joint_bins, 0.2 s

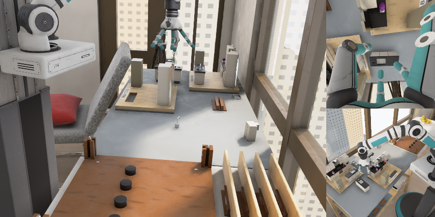R joints -62 45 70 -4 69 -72, 376 563 192, 3 -9 -100, -72 69 -9, 74, tips 0 -46 146, 112 -37 129, 26 37 147, -26 36 147, -110 -35 132. Torso joints 762. Base. Camera 927 -974 518, -33 87 -37, 93 36 4

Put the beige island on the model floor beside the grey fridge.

123 141 118 133 119 174 120 128 128 128 128 128 128 128 128 128 128 128 128 128 128 128 128 128 128 128
